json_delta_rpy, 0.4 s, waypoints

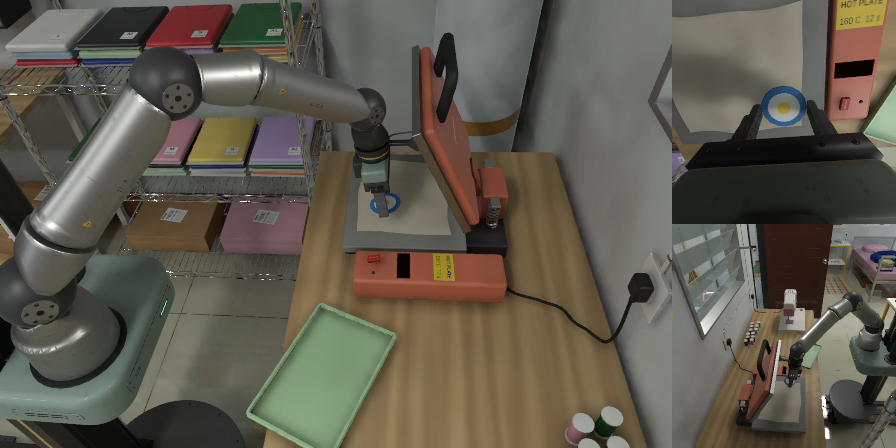R 563 367 906, 15 0 -99, -1 -100 0, 64. Camera 593 -431 1644, -12 70 -71, 99 10 -7

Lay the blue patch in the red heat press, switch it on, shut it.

{"arm": {"position": {"x": 21.2, "y": 72.2, "z": -31.3}, "rotation": {"roll": 0.3, "pitch": -0.2, "yaw": 0.1}, "grip": 0.55}}
